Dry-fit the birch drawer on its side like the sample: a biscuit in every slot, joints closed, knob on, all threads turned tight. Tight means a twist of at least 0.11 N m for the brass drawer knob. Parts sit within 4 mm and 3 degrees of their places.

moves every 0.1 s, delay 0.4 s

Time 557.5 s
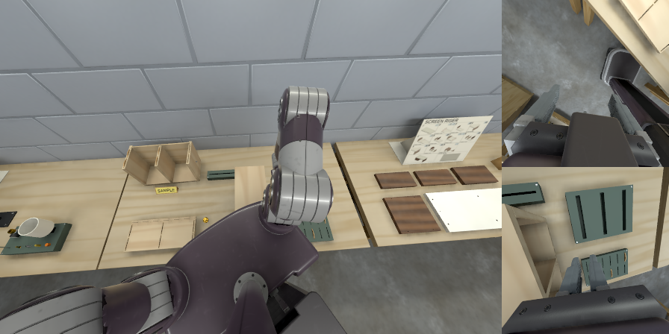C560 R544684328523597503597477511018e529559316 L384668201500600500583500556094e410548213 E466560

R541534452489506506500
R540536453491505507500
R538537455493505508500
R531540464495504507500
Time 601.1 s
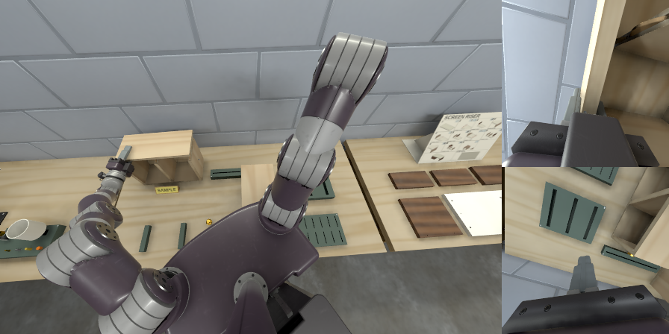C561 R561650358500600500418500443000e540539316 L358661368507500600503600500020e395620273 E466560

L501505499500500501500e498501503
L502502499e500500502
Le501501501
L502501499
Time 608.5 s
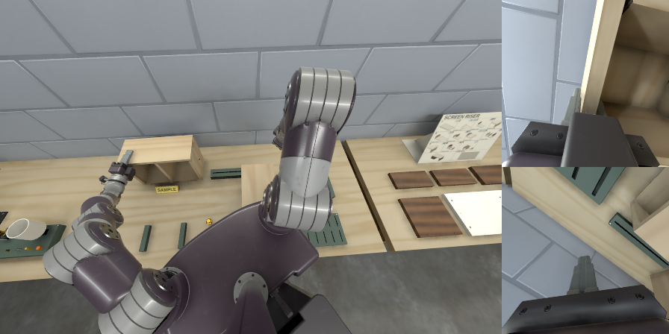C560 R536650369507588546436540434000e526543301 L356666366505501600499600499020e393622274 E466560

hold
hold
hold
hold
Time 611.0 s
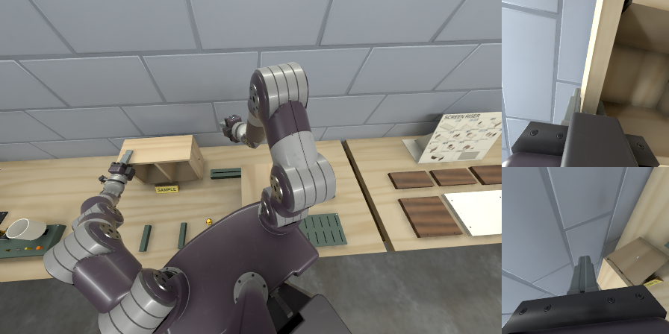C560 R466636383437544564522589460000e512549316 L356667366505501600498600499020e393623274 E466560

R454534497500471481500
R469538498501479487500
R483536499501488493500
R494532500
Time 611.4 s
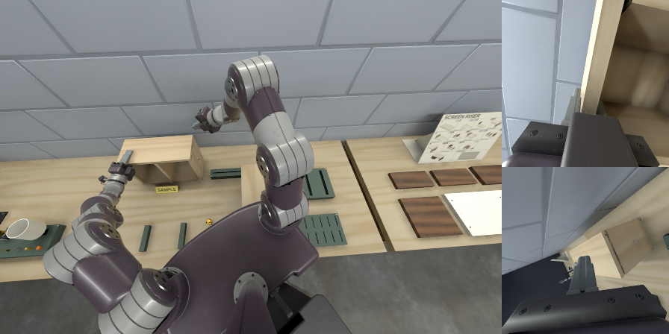C560 R435642381424562519560579483000e500553329 L356667366505501600498600499020e393623274 E466560

R499520501
hold
R501500500
hold
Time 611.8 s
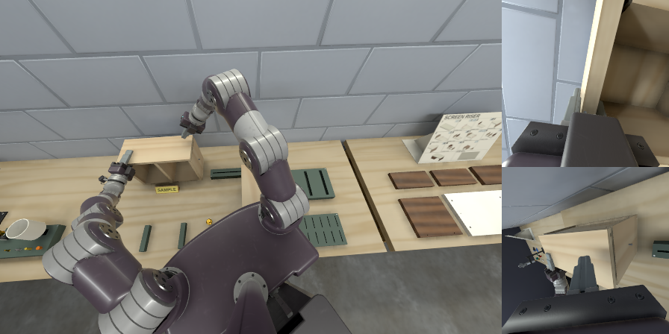C560 R421659380437577495577563506000e486569339 L356667366505501600498600499020e394623274 E466560

hold
R501503500
R501508500
R501509500
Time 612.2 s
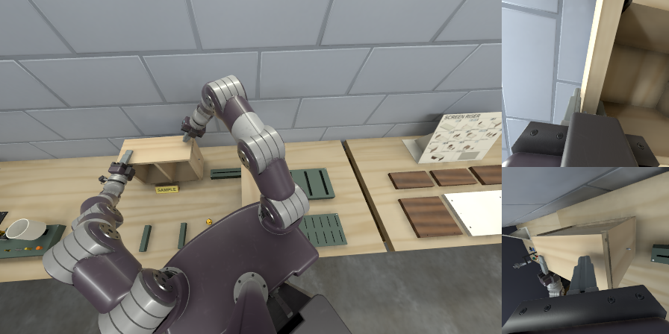C560 R421663380436577495577564506000e486570340 L356667366505501600498600499020e393623274 E466560

R500508500
R501506500
R501504500
hold
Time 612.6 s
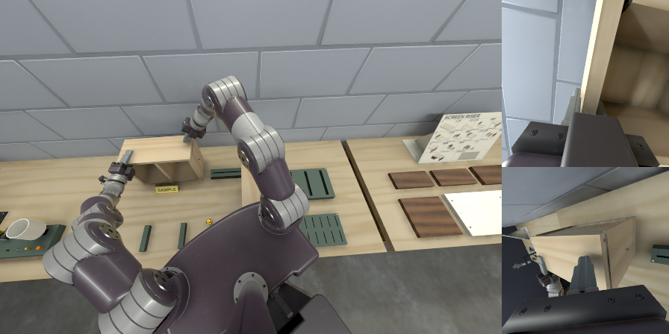C560 R421664380436577495577564506000e486571340 L356667366505501600498600499020e393623274 E466560

hold
hold
L500502501498499502500
L500504501
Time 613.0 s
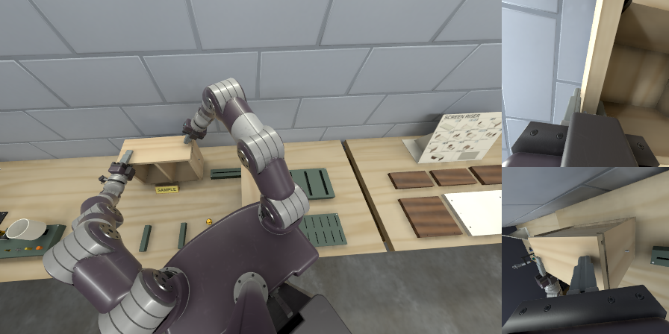C560 R420666381436577495576564506000e485573341 L356667366505501600498600499020e393623274 E466560

L500506500497499501500
L500508500
L500508500497499501500
L500510500496499501500
L500511500496499500500
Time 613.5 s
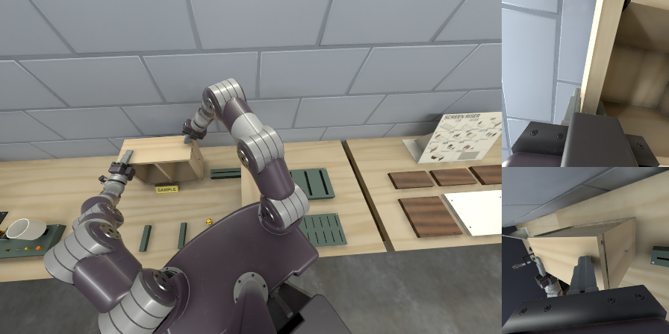C560 R420666381436577495576564506000e485573342 L356667367505501600498600499020e393624274 E466560

hold
L500512500
hold
hold
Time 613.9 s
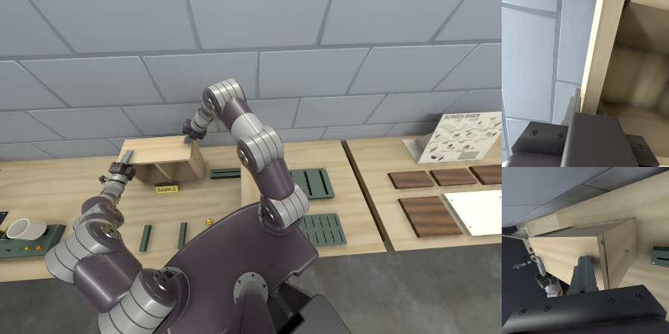C560 R420666381436576496576564506000e484573342 L355668367505501600499600499020e392624275 E466560

hold
hold
R501506499
R501509500
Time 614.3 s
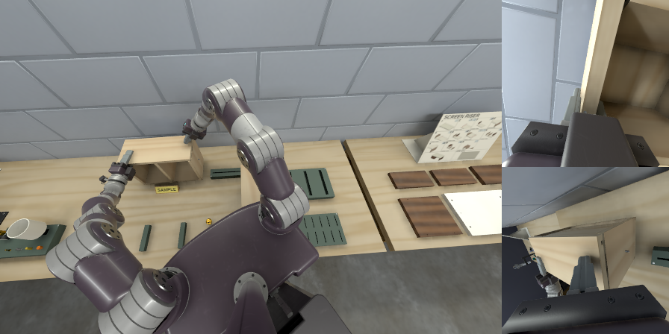C560 R420666381436576496576565506000e484574342 L355668367505501600499600499020e392625275 E466560

R501512500
R501514500
R500516500
R500516499
R500516499 L500512500495499500500
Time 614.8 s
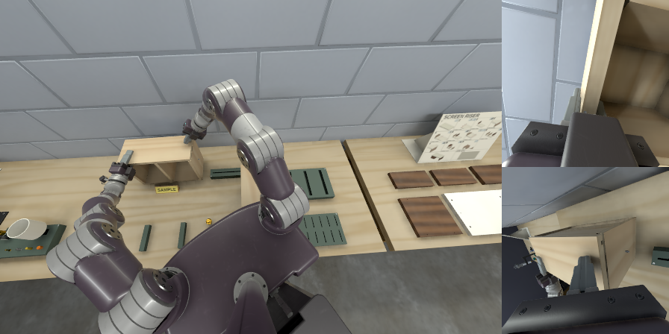C560 R420667381435576496576565506000e484574343 L355668367505501600499600499020e392625275 E466560

R500516499
hold
R500517499
hold
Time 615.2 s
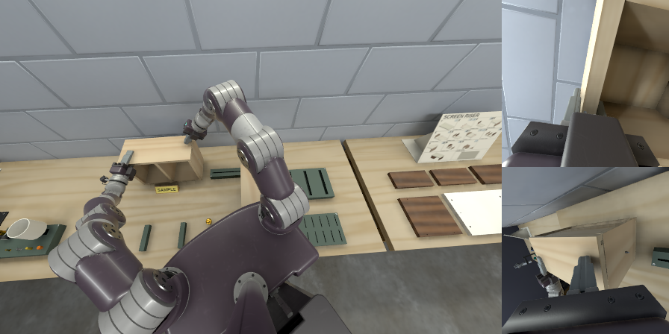C560 R420667382435575496575566506000e484575343 L355668367504500600498600500020e392626275 E466560

hold
L499512500
L499515500
L499517500
L499518500
L499519500
hold
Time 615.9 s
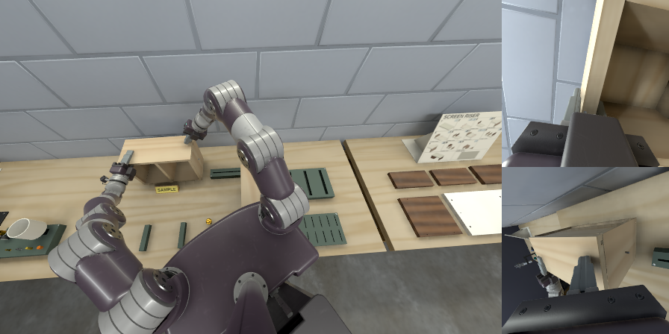C560 R420667382434575496575566506000e484575343 L355668368504500600498600500020e392626276 E466560

L499519500
L499520499
hold
hold
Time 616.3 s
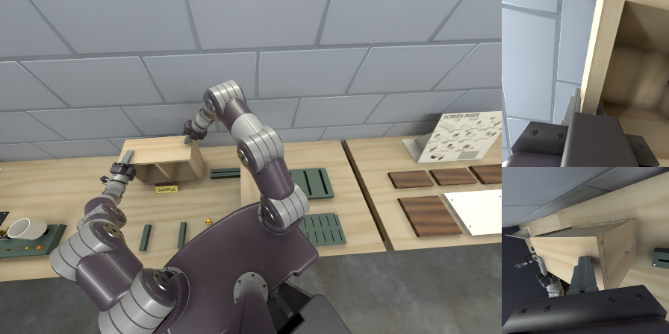C560 R419667382434575496575566506000e483575344 L354668368505500600498600501020e392627276 E466560

hold
hold
hold
R500519499
R500520499
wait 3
R499520499
L499518499
hold
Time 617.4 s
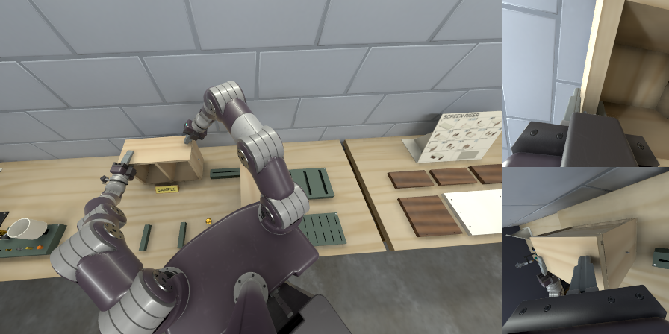C560 R419667382434575496575566506000e483575344 L354668368505500600498600500020e391627276 E466560

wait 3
R499510499 L499514499497499500500
R499501499 L499511499498499502526
R499490498 L499510499499499502500
R499480498 L499510496
R499475499 L499510482
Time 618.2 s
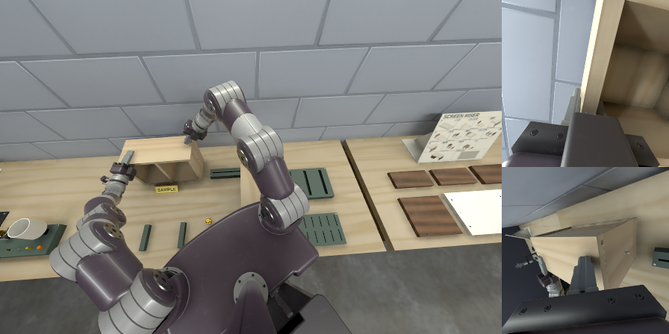C560 R419668382434575496575566506000e483576344 L354669368504501600498600499020e391626276 E466560

R499479500 L498509464
L498509442
R500497496 L499506430499501502509
L503499437498501501500
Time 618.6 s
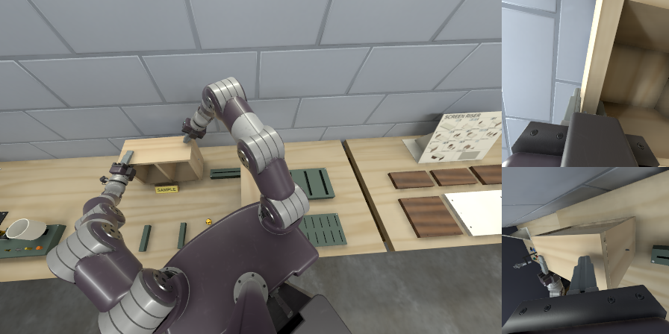C560 R420663380436577495576564506000e485571340 L355668367504501600498600500020e392625274 E466560

R502501499 L511502450495502498500
L527509465489502494500
L543516474481502491500
L557522477475502488500
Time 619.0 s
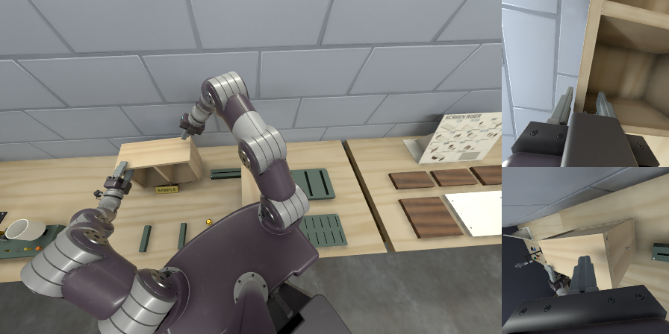C561 R421658380436577495577564506000e487567338 L355671347502502600498600498044e392618263 E466560

L567525475470501485500
L572527473468499484500
L572527471467497485500
L572527470467496487500
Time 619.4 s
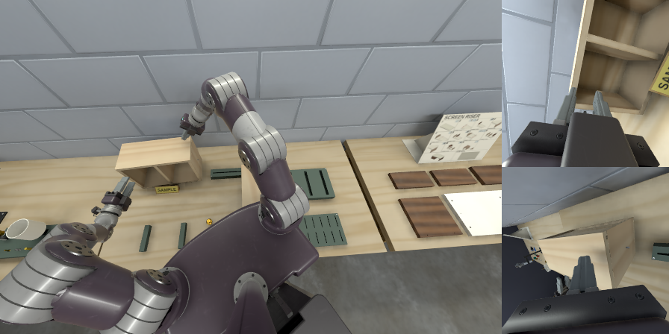C561 R421659380436577495577564506000e487568339 L364674330504517598505598483034e394606256 E466560

L572526469466495488500
Re500502501 L572526469466493489500e534477526
Re500503500 L572525467466491490500e536483530
Re500503500 L570524466466490492500e541490532
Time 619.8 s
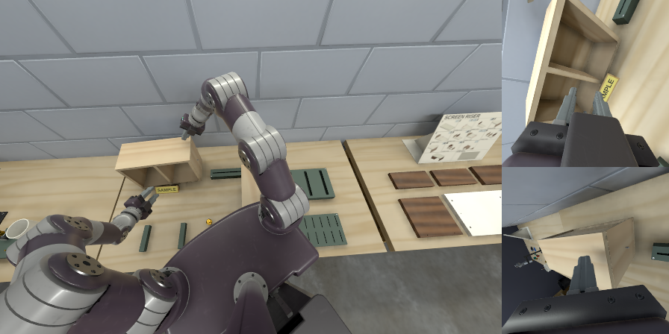C560 R421659380436577495577564506000e487568339 L391685320509555583525579444034e405589258 E466560

L567523467467490494500
L557522471472491496500
L544523477479493497500
L526525484487496498500
